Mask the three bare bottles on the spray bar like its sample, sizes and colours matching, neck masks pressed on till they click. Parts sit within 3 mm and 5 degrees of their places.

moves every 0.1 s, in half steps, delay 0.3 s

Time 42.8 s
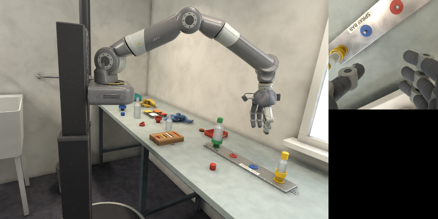C514 R622570482512599498511501599064t500455676i530542678m500542678r470542678e524460482

R452506597502486504500
R448508594500486503500
R445508594500486503500
R442508591500486503500
R440508587500486503500
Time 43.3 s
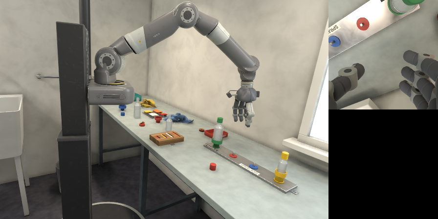C514 R611572510510600500498500600064t500455676i530542678m500542678r470542678e520453493

R432508584500484503500
R431508583500484503500
R426508579500486503500
R424508575500486503500
R421508573502484504500
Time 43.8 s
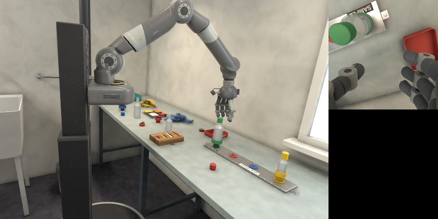C514 R592575538508600501483500598064t500455676i530542678m500542678r470542678e513446505

R419508572502484504500
R418508570500484503500
R416508569499486504500
R414508568499486504500
R416508566500486503500
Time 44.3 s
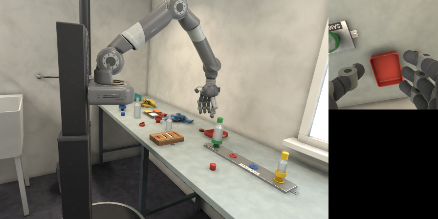C514 R572577557505600503470499595064t500455676i530542678m500542678r470542678e508442512

R416508566500486503500
R414508568500486503500
R416508566500486503500
R417506567500486503500
R417508567500486503500
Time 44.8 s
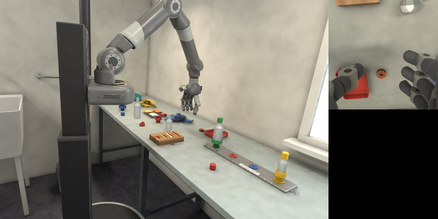C514 R546579577502600503456499590064t500455676i530542678m500542678r470542678e500439524

R416510566500488503500
R414510568500488503500
R416512569502488501500
R419522566502490501500
R422534561500490503500
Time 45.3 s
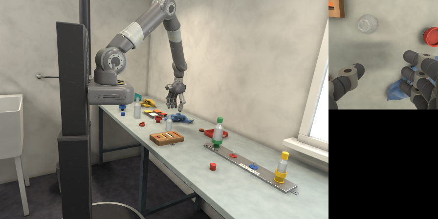C514 R525582594500600503446498584064t500455676i530542678m500542678r470542678e495439533

R434552553500492503500
R447564542502494501500
R469560524502496501500
R488544509
R500524500
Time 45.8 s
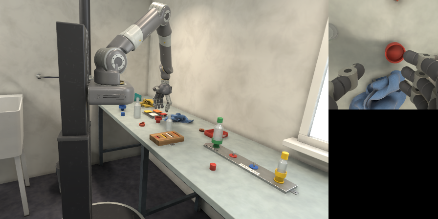C514 R503590612498600503438497578064t500455676i530542678m500542678r470542678e490446547

hold
hold
hold
R498518499t500502500i500499500m500499500r500499500
R497536500t500506499i500497500m500497500r500497500
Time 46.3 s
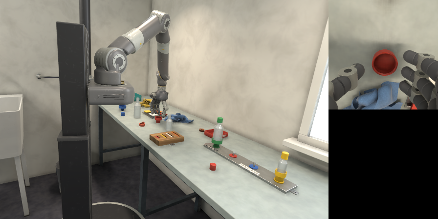C514 R499600616497600503436496577064t500455676i530542678m500542678r470542678e490453554

R497540500500498500500t500508500i500493500m500492500r500493500
R499534502t500501500i500499500m500499500r500499500
R500520500t500505499i500497499m500497499r500497499
Rt500503500i500497500m500496500r500497500
Rt500505500i500495500m500495500r500495500
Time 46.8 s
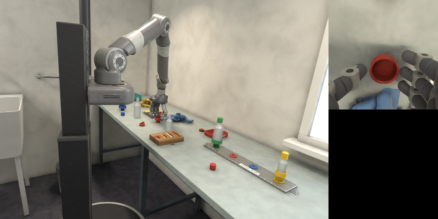C514 R498607616497600503436496576055t500460676i530538678m500538678r470538678e491457557

Rt500504500m500495500
Rt500499500i500495500m500501500r500495500
Rt500502500i500499500m500498500r500499500
Rt500506499i500499500m500496499r500499500
Rt500511497i500497499m500493498r500497499
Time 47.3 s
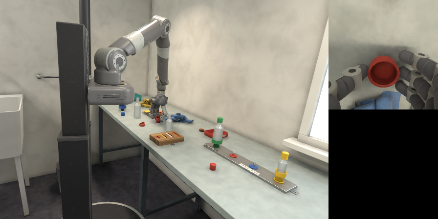C514 R498609616497600503436496576049t500463676i530533678m500536678r470533678e492459558

R500496500t500512497i500496499m500492498r500496499
R500480500t500511497i500495499m500490498r500495499
R501458498m500488498
R503432492500502500500t500509498m500487498
R510412487
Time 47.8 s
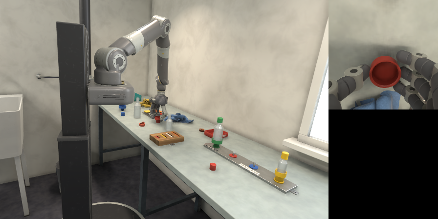C514 R498607616497600503436496576047t500467675i530529677m500537678r470529677e491457557

R520406475500502500500i500499500r500499500
R531410463
R539422449499504502500
R548434438
R558450429499504502500
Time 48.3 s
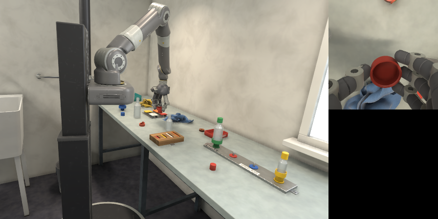C514 R502587612498600504437496577047t500468675i530527677m500538679r470527677e489445547

R562464424
R564474421500504500500
R567478420500504500500i500499500m500485497r500499500
R565482419499504502500
R564482421500504500500
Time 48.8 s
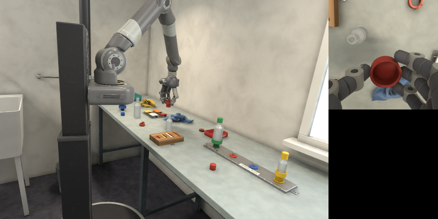C514 R516572593497600504439495579047t500468675i530527677m500538679r470527677e490433528

R563482419500504500500
R564482418500504500500
R565482419500504500500
R565482419499504502500
R564482421497506500500t500508499m500486497
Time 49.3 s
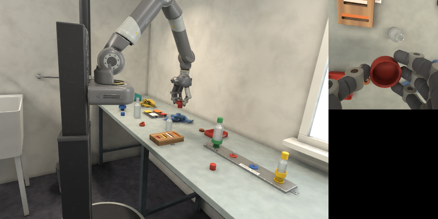C514 R536566568497600505443494582047t500468675i530526677m500538679r470526677e492428510

R565482419498506499500i500501500r500501500
R565482419500504500500
R565482419500504500500t500508498m500488498
R565482419500504500500t500507498m500489498
R565482419500504500500i500501500r500501500
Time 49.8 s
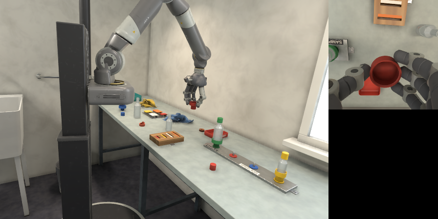C514 R554561545497600505446494584047t500467676i530526677m500537679r470526677e495428499

R565482419498504499500t500506499m500488498
R564482421498504499500m500487498
R564482421500506500500
R564484418t500507498
R564492418500504500500
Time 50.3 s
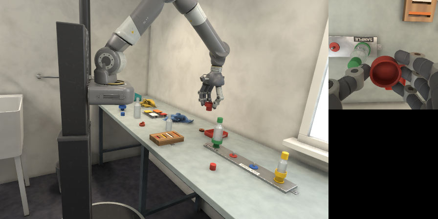C514 R571556525497600505449494586047t500467676i530527677m500537679r470527677e498430491

R564504421500504500500
R559528427498504499500
R553554435498504499500
R542576449
R532590462501504498500
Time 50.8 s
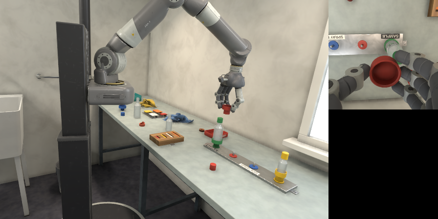C514 R589555503497600506453494588047t500467676i530527677m500537679r470527677e505437482

R521598473
R513600483498504499500
R507598491
R504594495e530550503
R501572498
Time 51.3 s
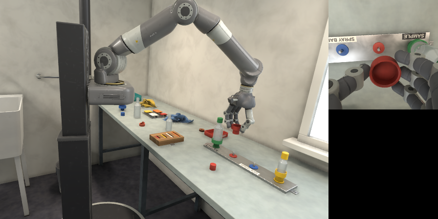C514 R598578490496600506456493589047t500467676i530527677m500537679r470527677e518453476

R500548503
R499522502
hold
hold
R499500502
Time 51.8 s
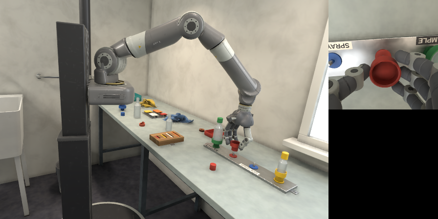C514 R599598489497600505457494590047t500467676i530527677m500537679r470527677e526466476

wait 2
R498502499
R498504499
R497508500
R499510502
R500510500
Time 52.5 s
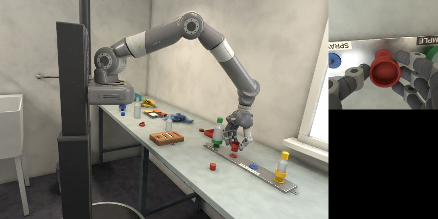C514 R599598489497600505457494590047t500467676i530527677m500537679r470527677e526466476

R500510500
R500510500
R500510500
R500508500
R500510500
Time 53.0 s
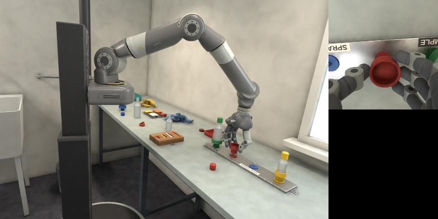C514 R599601490497600505457494590047t500467676i530527677m500537679r470527677e527467476

R500510500
R500510500
R500510500
R500510500
R500508500
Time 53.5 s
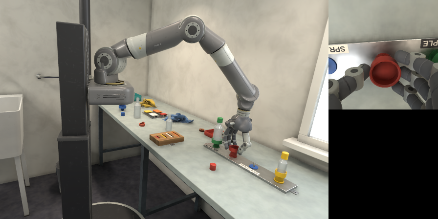C514 R599604490497600505457494590047t500467676i530527677m500537679r470527677e528470476

Rm500487497
R500500500t500508498i500499500r500499500
hold
hold
hold
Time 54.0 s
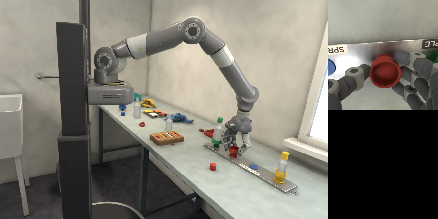C514 R599605489497600505457494590047t500467675i530527677m500537679r470527677e528470476

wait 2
R500500500t500504499m500493499
R500498500t500501500m500499500
Rt500499500i500502500m500501500r500502500
R500498500t500497500i500503500m500502500r500503500
Rt500496500i500505500m500503500r500505500
R500496500t500492500i500510501m500506500r500510501
R500480500t500492500i500512501m500506499r500512501
R500458500t500498500i500505501m500499499r500505501
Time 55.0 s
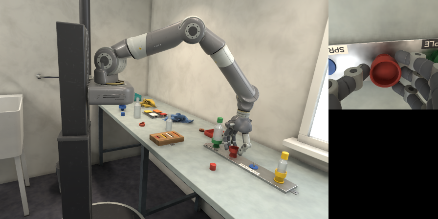C514 R599605489497600505457494590052t500464676i530529677m500540679r470529677e528470476

R499432502m500494499
R495412504i500499500r500499500
R492400507m500496500
R489398511
R482400519
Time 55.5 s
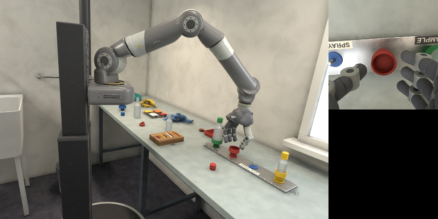C514 R599593490498600505457494590057t500460676i530537678m500540678r470537678e525464476

R475402526
R465412539
R452430552
R440456565
R432478571
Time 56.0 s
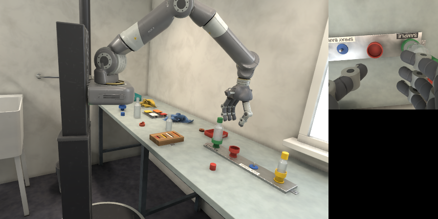C514 R594565495498600505457495590054t500460676i530537678m500538678r470537678e513446478

R428500573
R428514573
R430522574
R430522574
R428522573
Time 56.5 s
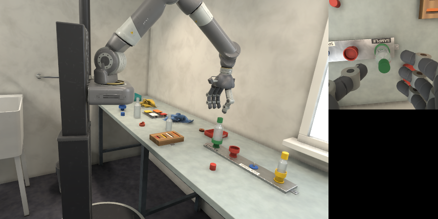C514 R576558513498600505457495590054t500460676i530537678m500538678r470537678e501433486

R428520573
R430520574
R430522574
R430522574
R430520574
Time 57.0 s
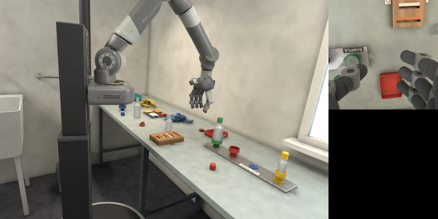C514 R556564534498600505457495590054t500460676i530537678m500538678r470537678e495428495

R428520573
R429522572
R429524572
R431526573
R433530570
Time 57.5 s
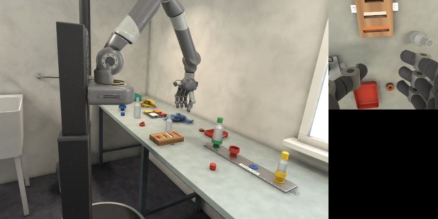C514 R536570555497600505457495590054t500460676i530537678m500538678r470537678e491427505

R441532560
R458530544
R476528524
R490516510
hold
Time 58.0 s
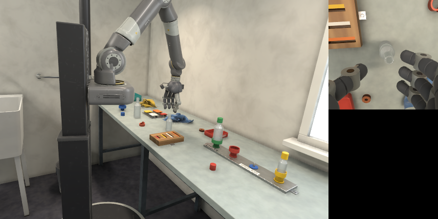C514 R517579574497600505457495590054t500460676i530537678m500538678r470537678e490430521

hold
hold
hold
R504514495
R508530493
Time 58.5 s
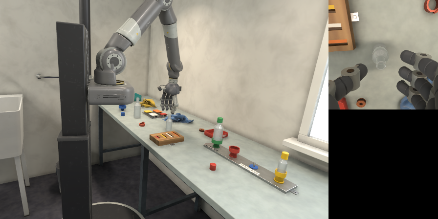C514 R516581576497600505457494590054t500460676i530537678m500538678r470537678e491431523

R505544496
R501554498t500503500i500498500m500497500r500498500
R501558498i500499500m500499500r500499500
R500554500501500498500i500497500m500497500r500497500
R500544500t500510500i500490500m500490500r500490500
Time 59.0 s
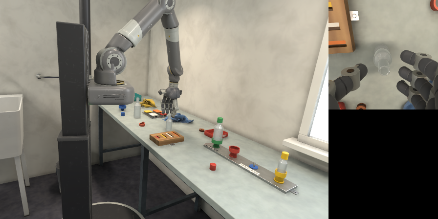C514 R517589575497600505457494590054t500460676i530537678m500537678r470537678e494435525

R498532499t500502500i500499500m500499500r500499500
R500516497t500507499i500497500m500497500r500497500
R500504500t500511497i500495499m500495499r500495499
Rt500512497i500493499m500493499r500493499
Rm500493499
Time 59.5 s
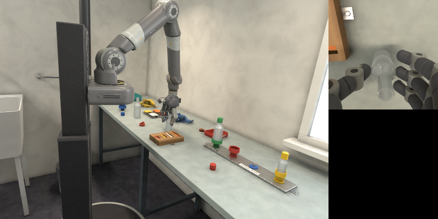C514 R517601575497600505457494590042t500467676i530532678m500532678r470532678e500443532

Rt500509498i500496499m500490498r500496499
Rm500488497
hold
Ri500498500r500498500
R500496500
R501480498
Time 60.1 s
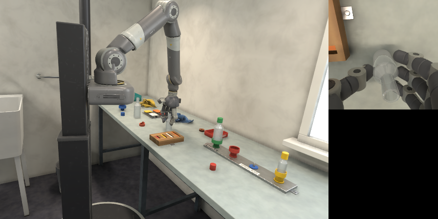C514 R517601575498600506457494590037t500472675i530524677m500533679r470524677e500443532

R502458494
R508438476
R518426453
R529434434
R537450417
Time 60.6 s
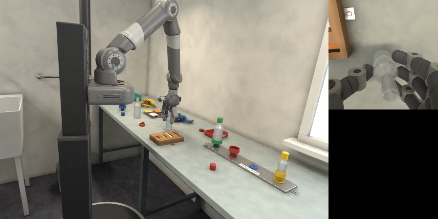C514 R517597574498600506457494590037t500472675i530523677m500533679r470523676e498440529

R538466408
R539474404
R540482402
R543486402
R542488403
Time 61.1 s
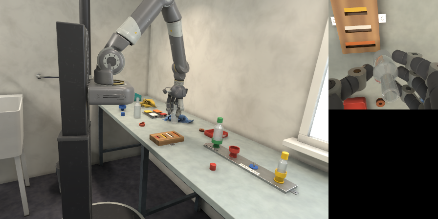C514 R525581555498600506457494590037t500472675i530523677m500533679r470523677e493429509

R544488405e495496451
R546486404500500500500e498498453
R551486408e501502453
R557486410e506506454
R559488414e510512457
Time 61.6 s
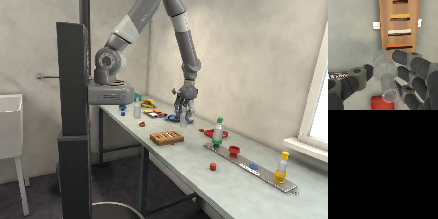C514 R537577528497600506456493590037t500472675i530523677m500533679r470523676e492426492

R565486419500502500500m500487497e515516461
R573486425
R585486437500500500500
R592488450
R597490466
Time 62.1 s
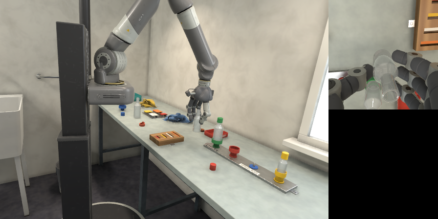C514 R553573503497600507457493590037t500472675i530523677m500533679r470523676e494429479

R602492480
R606502491
R601520494
R584544497
R561562497
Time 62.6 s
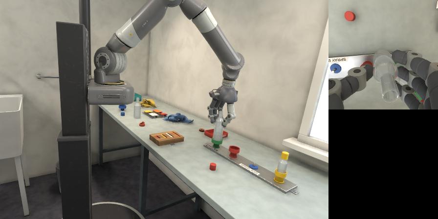C514 R579570491496600507457492590037t500472675i530523676m500533679r470523676e505439473

R533560500
R512544501
R500522500
hold
hold
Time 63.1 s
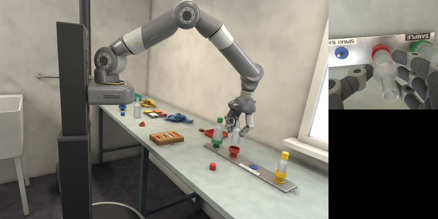C514 R599582490496600507457492590037t500472675i530523676m500533679r470523676e521457473

hold
R500500500
R501502498502500501500
R500506497502500504500
R500508497
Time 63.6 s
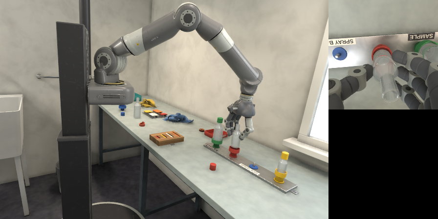C514 R599585490497600507457493590037t500472675i530523676m500533679r470523676e521459473

R500510500
R499510502
R500508500
R500508500
R500508500
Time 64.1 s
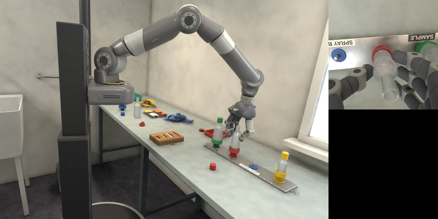C514 R599587489495600508457491590037t500472675i530523676m500533679r470523676e522461473

R500508500
R500510500
R500510500
R500508500
hold
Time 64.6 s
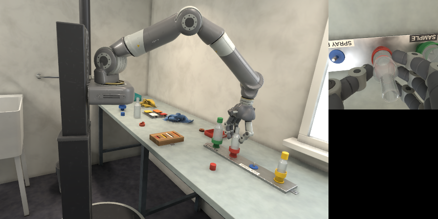C514 R599589489495600508457491590037t500472675i530523676m500533679r470523676e523462473

R500500500
hold
hold
hold
hold
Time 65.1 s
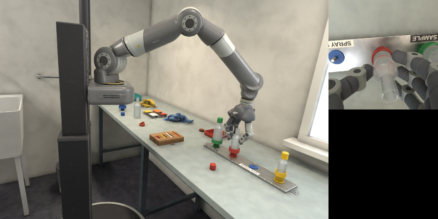C514 R599590489495600508457491590037t500472675i530523676m500533678r470523676e524463473

hold
R497498500t500507499m500488497
Rt500503500m500495499
R500498500t500499500m500501500
Rt500498499i500502500m500502500r500502500
Rt500497499i500504500m500503500r500504500
R500496500t500496500i500505500m500504500r500505500
R500480500t500492501i500511501m500506500r500511501
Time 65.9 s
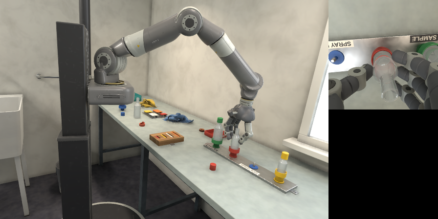C514 R599590489495600508457491590039t500471676i530523676m500533679r470523676e523463473

R498460499t500500501i500503501m500496500r500503501
R495436496t500501500i500501501m500492499r500501501
R487420490
R471420475502500501500t500501500
R455434457
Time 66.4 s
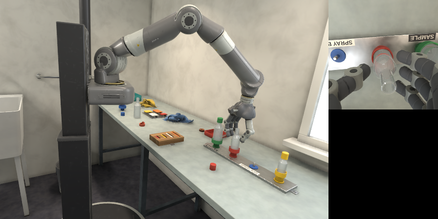C514 R599586489495600508457491590049t500465676i530531677m500538679r470531677e522460473

R439464442
R429492435502500501500i500501500r500501500
R429516435
R432532437
R439550442
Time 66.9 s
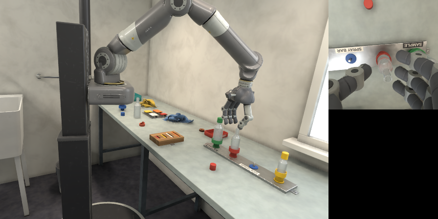C514 R589568480496600508457491590039t500468676i530529678m500530678r470529678e510445468

R447566451
R458580463502500501500
R468588470
R479590478
R487584490
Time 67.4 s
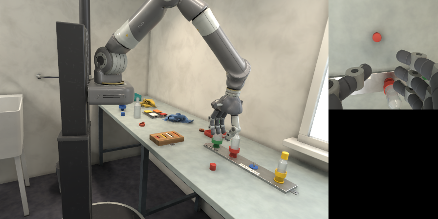C514 R571579464495599509457490590039t500468676i530530678m500530678r470530678e503442459

R495566496
R498544499500500497500
R498520499
hold
hold
